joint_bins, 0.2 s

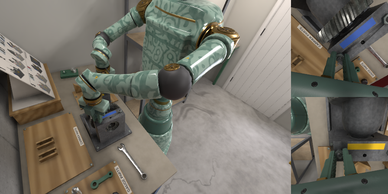R joints 55 25 -69 108 103 -127 -166, 386 -86 986, 0 1 -100, 97 23 0, 16. L joints 89 18 -109 78 114 -83 121, 499 86 987, 0 0 -100, -59 81 0, 16. Torso joints 443. Base. Camera 588 489 1501, -48 -55 -68, -81 57 11

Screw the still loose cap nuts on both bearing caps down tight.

130 128 126 128 128 130 147 0 126 129 131 129 127 126 110 0 128 128 128 128
